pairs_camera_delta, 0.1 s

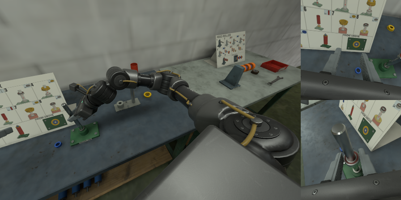R -351 71 517, -81 49 32, -13 -69 71, 33. L -523 113 393, -21 -15 97, 97 -18 18, 41. Base. Head -39 44. Camera 567, 0 -72 -69

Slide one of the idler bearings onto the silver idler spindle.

R: position x=+0 y=+37 z=+35 rotation rx=+0.0 ry=+0.0 rz=+0.1 grip=-33 | L: position x=+0 y=+0 z=+0 | base forward=+0 left=+0 turn_left=+0.0
